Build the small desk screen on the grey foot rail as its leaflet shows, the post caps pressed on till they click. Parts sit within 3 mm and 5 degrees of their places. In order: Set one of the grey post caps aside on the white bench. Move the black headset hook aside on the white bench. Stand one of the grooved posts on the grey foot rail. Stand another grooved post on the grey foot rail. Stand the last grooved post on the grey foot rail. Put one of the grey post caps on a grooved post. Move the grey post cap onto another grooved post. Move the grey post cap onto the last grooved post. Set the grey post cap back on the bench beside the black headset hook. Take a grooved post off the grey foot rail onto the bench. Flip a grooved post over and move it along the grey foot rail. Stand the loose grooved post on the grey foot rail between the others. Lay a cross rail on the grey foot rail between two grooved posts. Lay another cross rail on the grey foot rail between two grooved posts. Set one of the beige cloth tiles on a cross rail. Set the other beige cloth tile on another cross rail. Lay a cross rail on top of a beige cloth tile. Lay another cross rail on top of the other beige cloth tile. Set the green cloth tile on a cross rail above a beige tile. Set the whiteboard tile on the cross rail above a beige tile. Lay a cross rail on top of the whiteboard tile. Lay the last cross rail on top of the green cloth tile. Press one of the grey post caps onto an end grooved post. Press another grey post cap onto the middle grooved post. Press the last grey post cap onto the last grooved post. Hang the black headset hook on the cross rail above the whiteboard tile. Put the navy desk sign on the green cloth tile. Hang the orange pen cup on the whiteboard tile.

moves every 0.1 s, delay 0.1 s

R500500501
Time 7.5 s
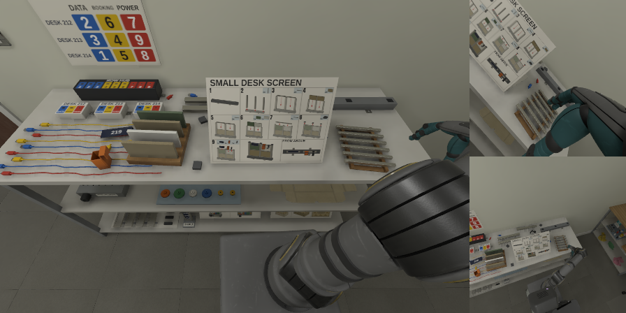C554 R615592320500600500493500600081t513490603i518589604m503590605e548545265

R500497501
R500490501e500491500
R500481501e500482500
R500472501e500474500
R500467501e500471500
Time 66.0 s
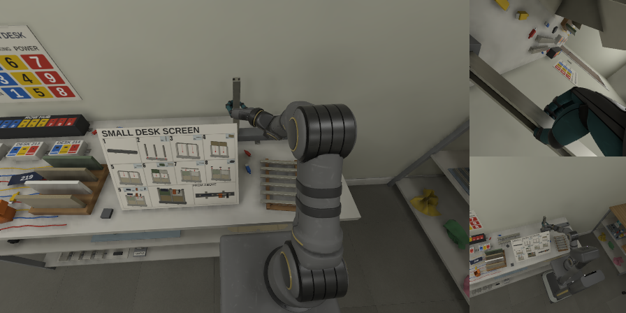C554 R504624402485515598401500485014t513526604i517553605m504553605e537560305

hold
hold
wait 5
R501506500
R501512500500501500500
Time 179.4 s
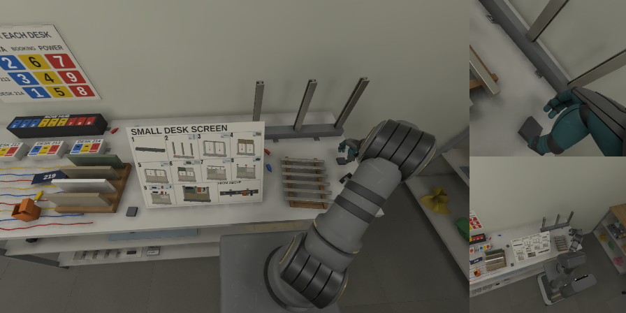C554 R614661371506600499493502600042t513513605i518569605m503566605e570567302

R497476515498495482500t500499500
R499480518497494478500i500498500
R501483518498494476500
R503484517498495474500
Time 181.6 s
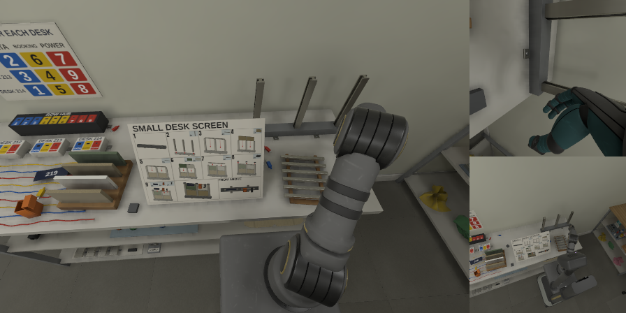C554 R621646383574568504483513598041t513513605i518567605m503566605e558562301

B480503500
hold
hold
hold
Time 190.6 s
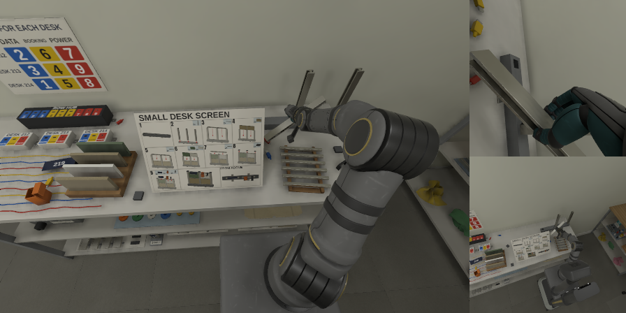C554 R563640398536586535455483588015t513524604i518551605m504553605e559557297

R529523507484514515500
R530524508484514515500m500495498
R533526509484514515500
R535527510485514515500
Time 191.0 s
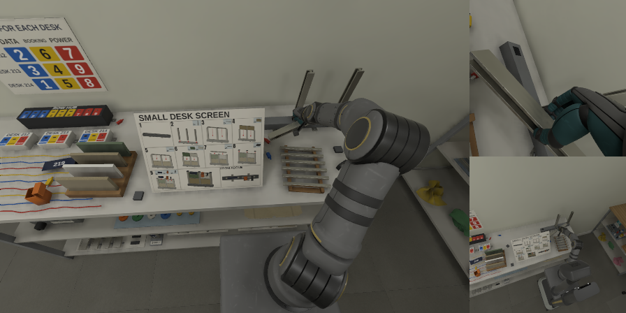C554 R571647399527595517469492595015t513524604i518551605m504553605e562561301

R538528510485514515500
R540528511485514515500
R538526510487513514500
R533522509489510512500
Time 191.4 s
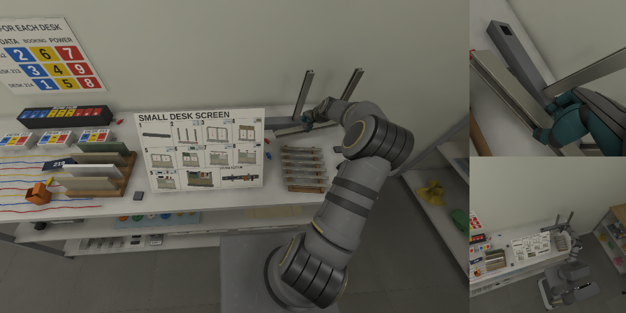C554 R581656402512599498484504599015t513524604i518551605m504553605e568572309

R523514506493507508500
hold
R505502501
hold
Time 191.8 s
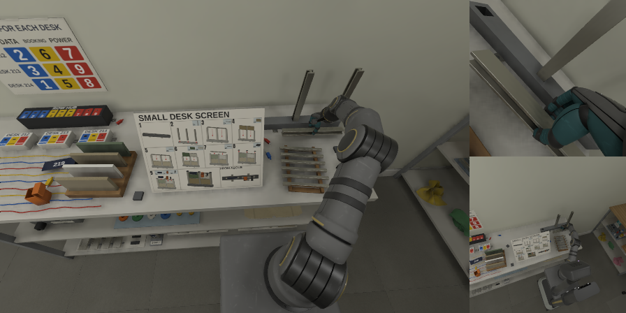C554 R589662403500599487492513599015t513524604i518551605m504553605e572584314

hold
hold
R500504500504500499500
R500508499508500499500
R499512498511500498500t501509498i500495499m500494497
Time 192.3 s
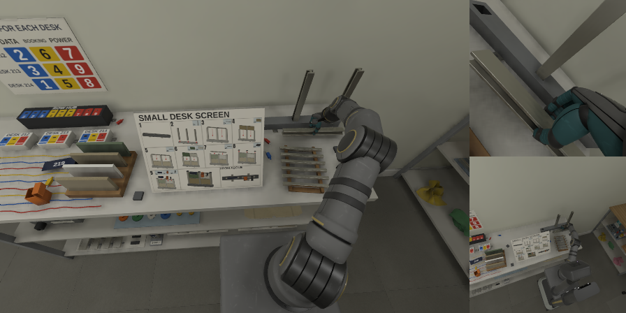C554 R590662404501599488493512599015t513524604i518551605m504553605e573583314

R499513497512500498500
R499513498511500498500
R500511498508500499500
R500510499505500500500
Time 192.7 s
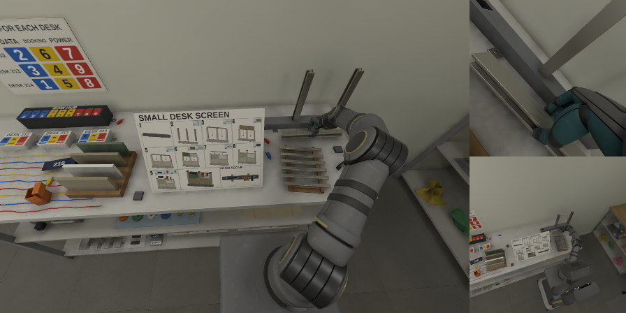C554 R589667404503600500493500600014t513525604i518552606m503551604e576582311

R500509499i499493498m500498499
R500506500
R500504500
hold
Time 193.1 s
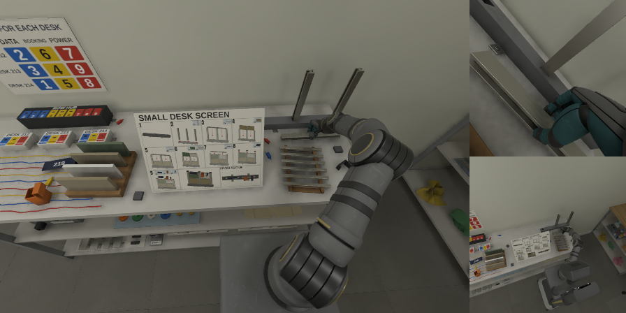C554 R590669403502600503493497600014t513525604i518552606m503550604e577583310

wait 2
R500500500t501507498i500496498m500498499
Rt500502500i500499500m500499500
Rt500499500i500501500m500501500
Rt500498500i500501500m500502500
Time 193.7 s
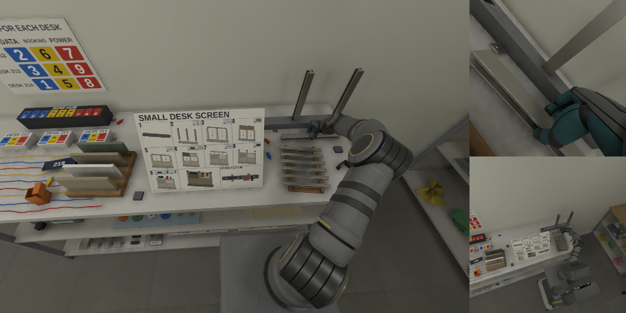C554 R590670403502600504493497600014t513524604i518552605m503550604e577583311

Rt500498500i500502500m500502500
Rt500498500i500503500m500503500
Rt500494500i500508500m500506500
Rt500489500i500513500m500512501
Rt500491500m500512501
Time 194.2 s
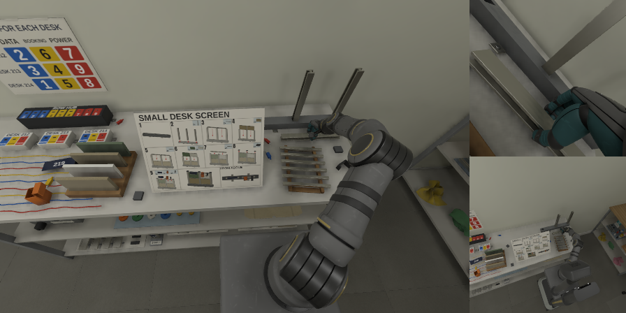C554 R590670403502600503493497600022t513521604i518556605m503554604e577583311

hold
hold
hold
R500498500
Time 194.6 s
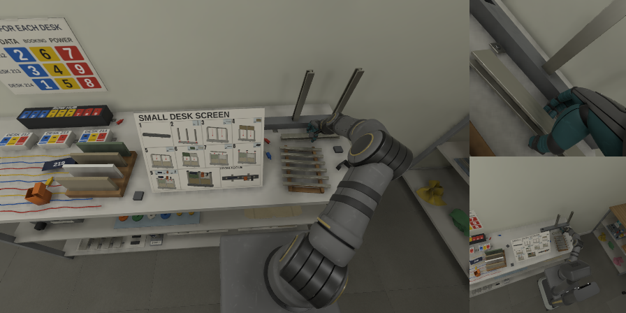C554 R590670403502600503493497600042t512512604i518567605m503566605e577583311

R500487500
R499475499
R499466499
R499464498
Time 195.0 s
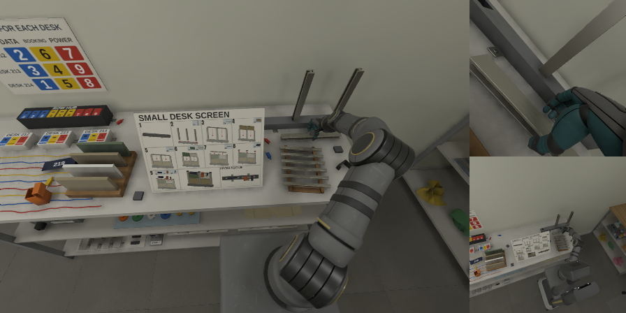C554 R589666403503600504493497600042t512512604i518567605m503566605e577582310

R499473499
R500484499
R500493500
hold
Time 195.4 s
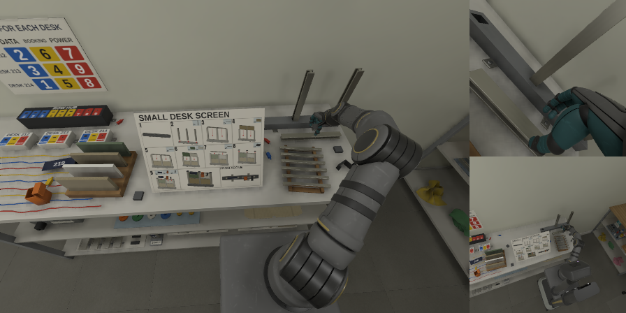C554 R589658403503600504493497600042t512512604i518567605m503566605e575577308

hold
hold
R499497501502504502500
R498495503504509504500
R497493504507514507500
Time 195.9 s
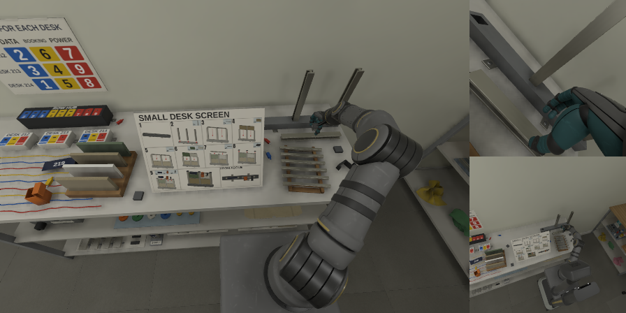C554 R589657403502600504495496600042t512512604i518567605m503566605e575576307

R496492505508518509500
R496490505508520511500
R495490505508521512500
R495490504508522512500
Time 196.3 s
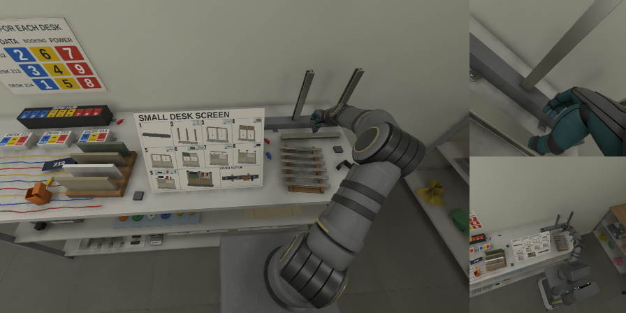C554 R588655405494599512514489598042t512512604i518567605m503566605e573573306

R495490504508522512500
R494490504508522511500
R494491504508523511500
R493491503508522511500
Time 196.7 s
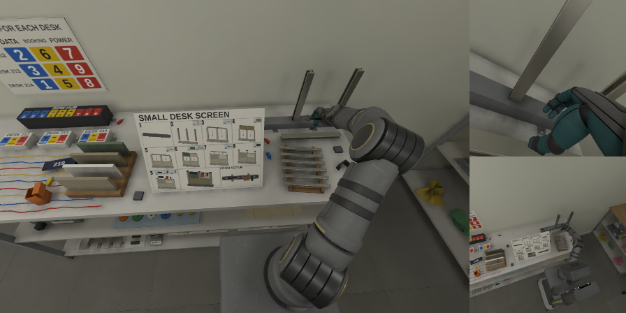C554 R586651407485596523538484591042t512512604i518567605m503566605e568569306

R494491503509522510500
R494491503510522510500
R494491503510522510500
R493492502511522510500
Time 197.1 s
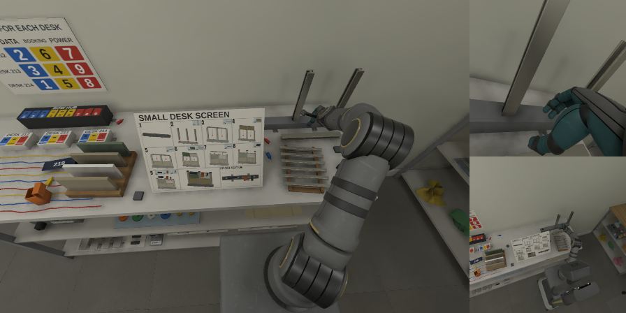C554 R584649408482592534558482580042t512512604i518567605m503566605e564567307

R493492502511521510500
R493492501512521509500
R493492501513520509500
R493492501515520509500
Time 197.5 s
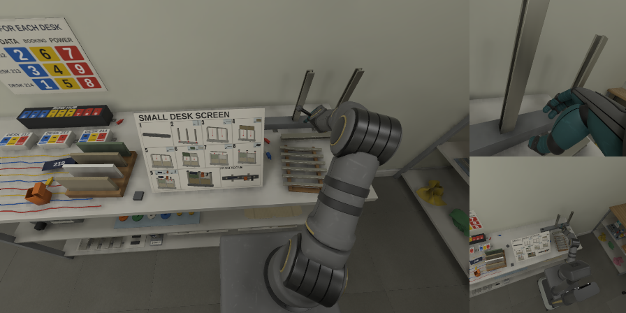C554 R582646409482584551578480560042t512512604i518567605m503566605e557565307

R493493501516519509500
R493493501517518509500e502502501
R493493501517517509500
R493494500519515509500
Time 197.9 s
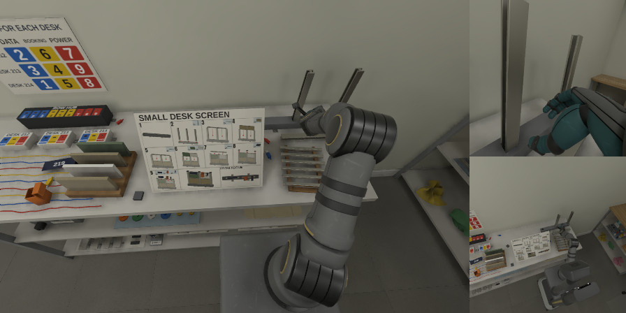C554 R580643410486572568590480539042t512512604i518567605m503566605e557565308

R493494500520514509500
R494495500521512509500
R494495501522511509500
R494496500523509509500
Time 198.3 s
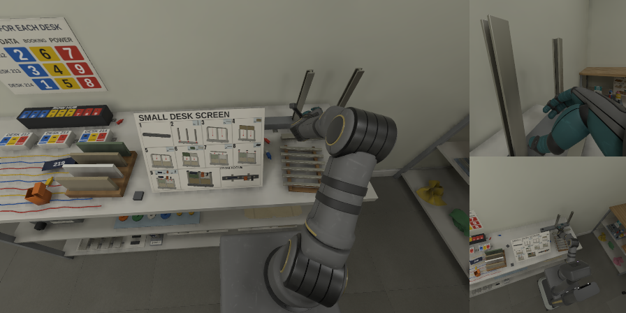C554 R578641410491556583596483521042t512512604i518567605m503566605e558567309

R494496500523507510500
R495497500524506510500
R495497500524504510500
R496498500524503509500
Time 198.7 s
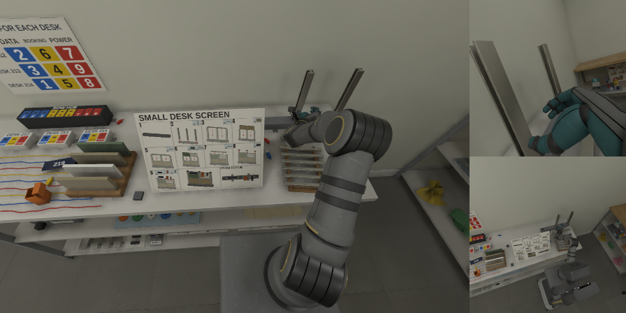C554 R576639411494533594599490510042t512512604i518567605m503566605e559571312

R496498500524501509500
R497498500522500508500
R498499500518500507500
R499499499512500505500
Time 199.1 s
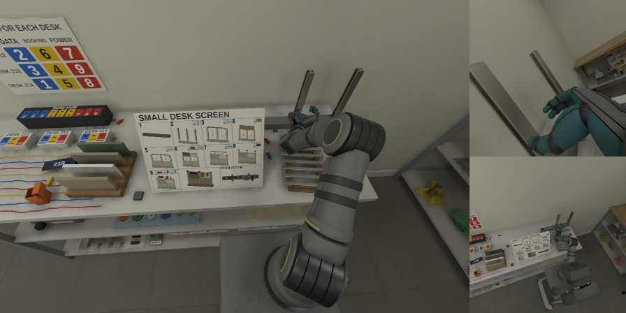C554 R575638411494509599600497507042t512512604i518567605m503566605e561576315

hold
R500499500503500501500
R500500500
hold
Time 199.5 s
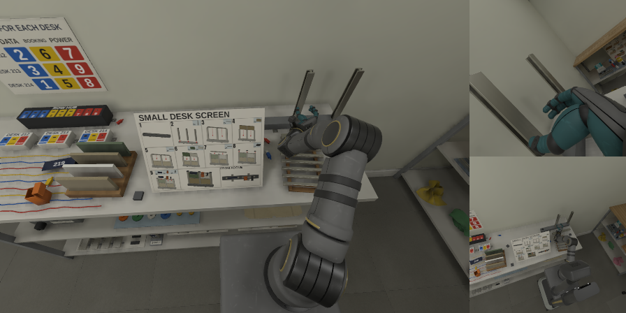C554 R575637411493501600600500507042t512512604i518567605m503566605e562578316

hold
R500500511
R499500521
R499501529
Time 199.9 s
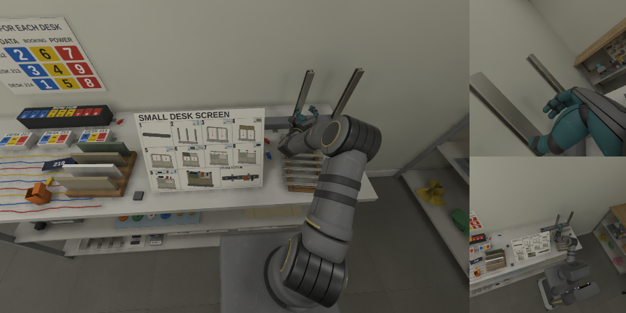C554 R575637412493500600600500507042t512512604i518567605m503566605e561579317

R498500529
R498500525
R499500520
R500499513
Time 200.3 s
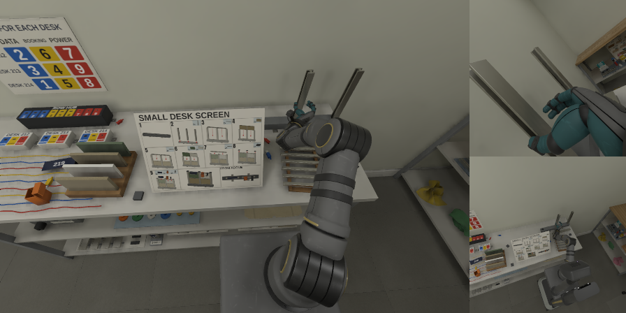C554 R574637420493500600600500507042t512512604i518567605m503566605e560583319

hold
R500499503
Rt500504500i500497500m500497500
Rt500506500i500495500m500495500
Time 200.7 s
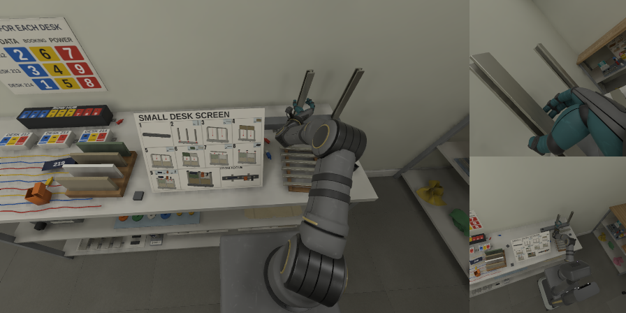C554 R574637423493500600600500507042t512512604i518567605m503566605e560585320

Ri500495500
Rt500505500i500495500m500495500
Rt500504500i500495500m500495500
Rt500504500i500495500m500495500
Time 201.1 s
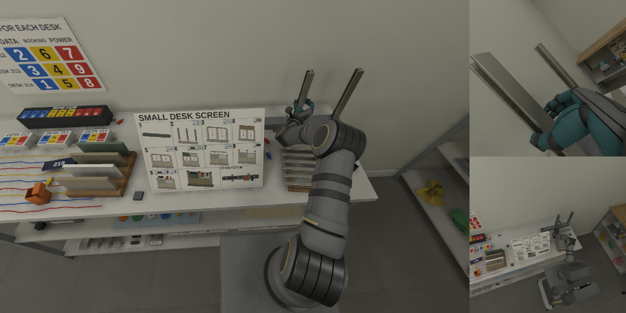C554 R574637423493500600600500507030t513518605i518561605m503560605e560585320

Rt500504500i500495500m500495500
Rt500504500i500495500m500495500
Rt500504500i500494500m500495500
Rt500504500i500494500m500495500
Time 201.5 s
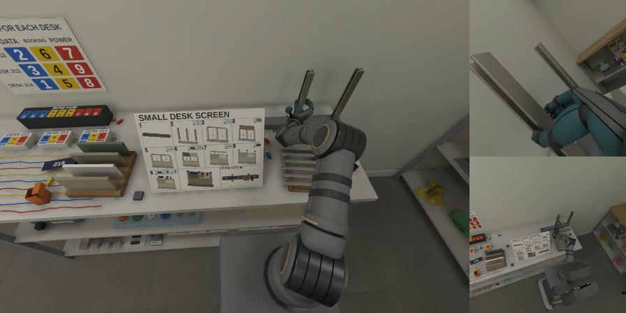C554 R574637423493500600600500507020t513522605i518555606m503554605e560585320

Rt500499500i500494500m501500500
Rt500503499i500498499m500499499
Rt501508498i499496498m500498499
Rt501514496i499495497m500497498
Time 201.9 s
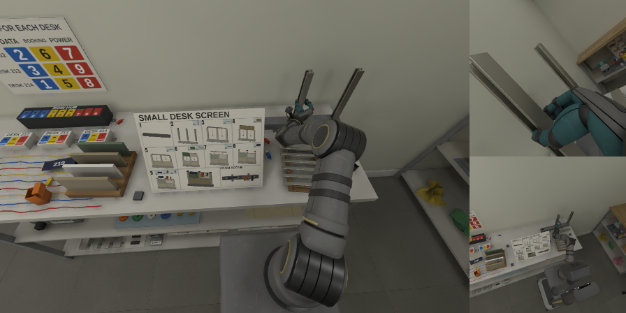C554 R574637423493500600600500507017t513522605i518552606m504553605e560585320

Rt501512497
Rt501510497m500496498
Rm500495499
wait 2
R500486500
R500473500500499499500
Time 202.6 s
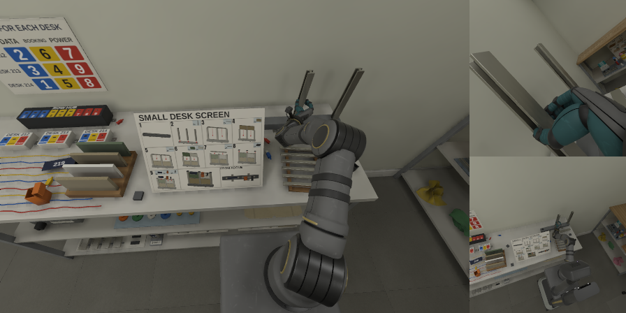C554 R574637423494501600600500506015t513525604i517551605m503553605e560584320

R499462500499498497500
R497460500498496494500
R494467502495494489500
R491475503492491484500
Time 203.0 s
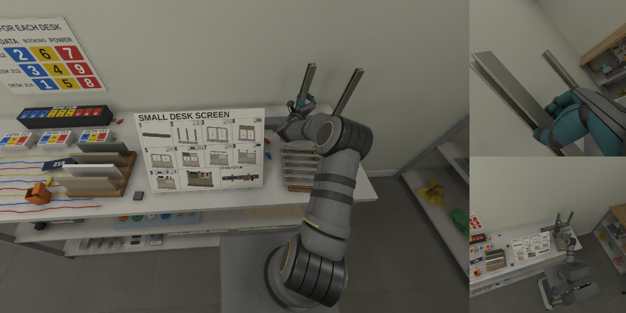C554 R573627423491502600600497509015t513525604i517552605m503553605e559577316

R490483503491490480500
R489486503491489478500
R490487502492489477500
R491487501492489477500t500508498m500495498
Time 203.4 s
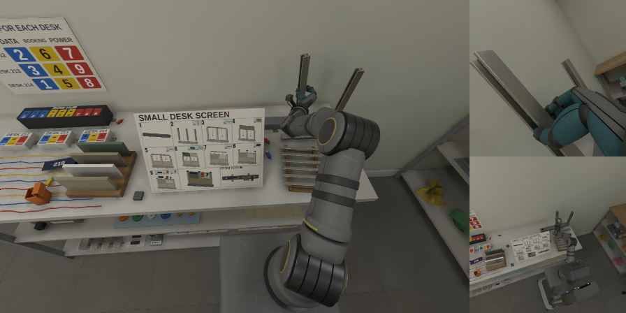C554 R570622424483514598595478520015t513525604i517552605m503553605e557572314

R491487500493489477500
R492486499494489476500
R492487498495489476500
R493487498497490475500
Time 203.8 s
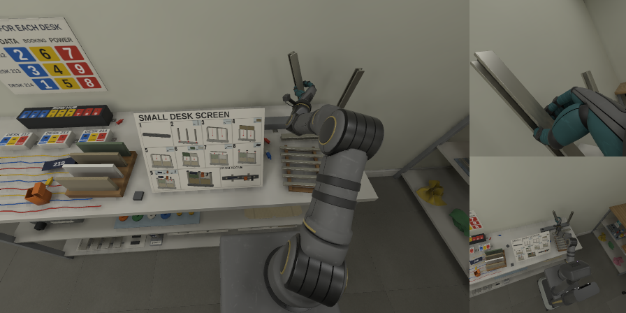C554 R567618424477526594584457533015t513525604i517552605m503553605e556569312

R493487497498490475500
R493487497498490475500
R493487496499490475500
R494488495500490475500
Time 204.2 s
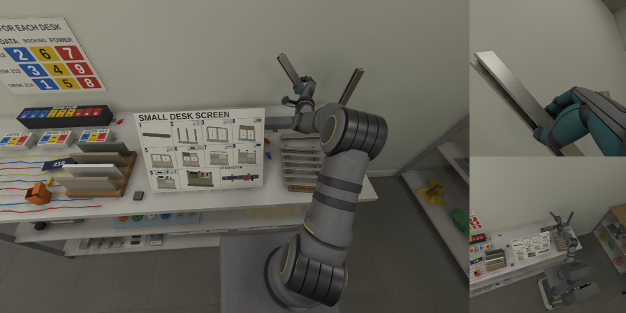C554 R564615423475535590566438543015t513525604i517552605m503553605e556567310

R495488494501491475500
R495489494501491474500
R494490494502491474500
R494491494503491474500
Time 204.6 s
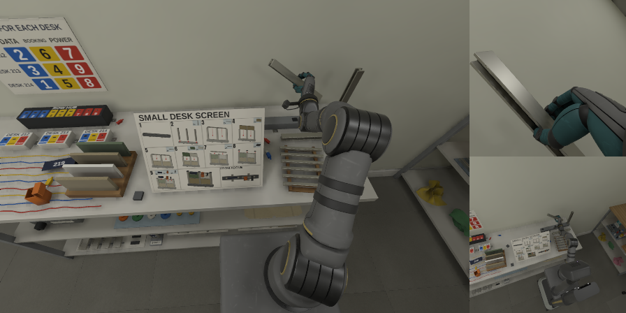C554 R563612422477541588542422547015t513525604i517552605m503553605e555565308

R494492493504491475500
R494492493504492475500
R494493493505492475500t499508498i500495499m501494497
R494494493506492475500
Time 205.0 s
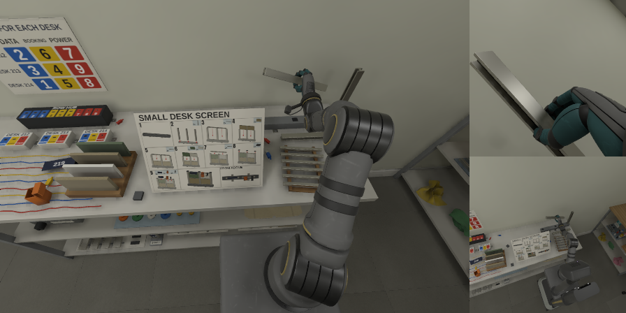C554 R561609420480544588515413547015t513525604i517551605m503553605e555564307

R494496492506492475500
R494497492507492475500
R493498492508492476500
R493499493509492476500
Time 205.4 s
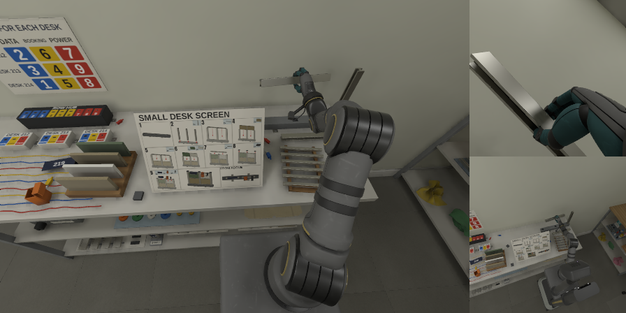C554 R559608417485542589487410541015t512524604i517551605m504552605e555563307

R493500493510492476500
R493500493510493476500
R493501493511493477500
R492502493512494477500
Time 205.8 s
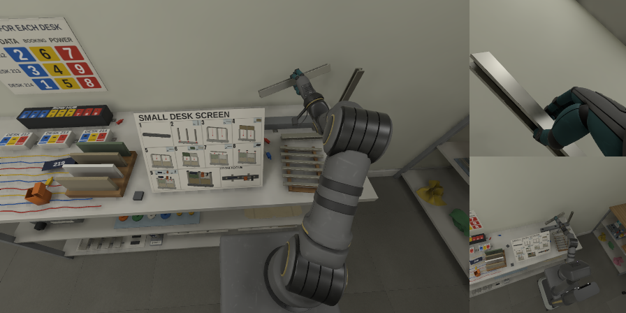C554 R557608415487536592461413529015t512524604i517551605m504552605e555564308

R491504494514494477500
R491505494515495478500
R490506495516495479500
R490507496516496479500
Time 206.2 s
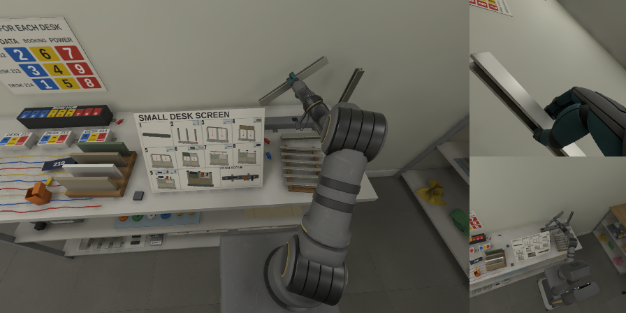C554 R554609413489525596439422514015t512524604i517551605m504552605e555566310

R489509497517497480500
R488511497518498480500
R486513498519499481500
R485515498520500482500
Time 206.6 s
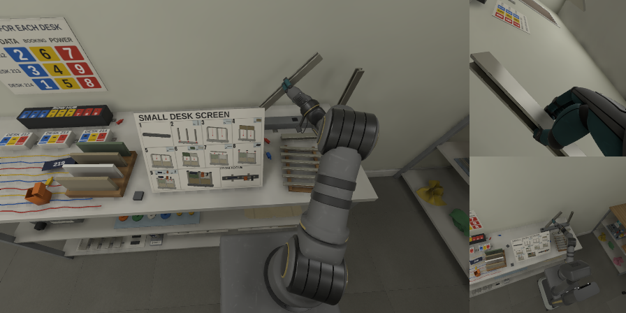C554 R551611412490509599424436498015t512524604i517551605m504552605e554570313

R483518499521502482500
R481522500521503483500
R477526500521504484500
R474529500520505485500
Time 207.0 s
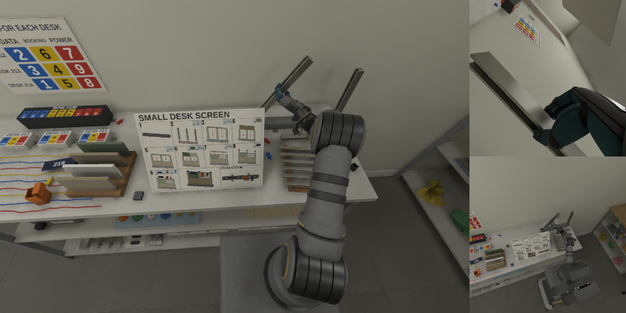C554 R546615412491492599414451488015t512524604i517551605m504552605e553575317

R473529500518506487500
R475527500515506489500
R483518500511504493500
hold
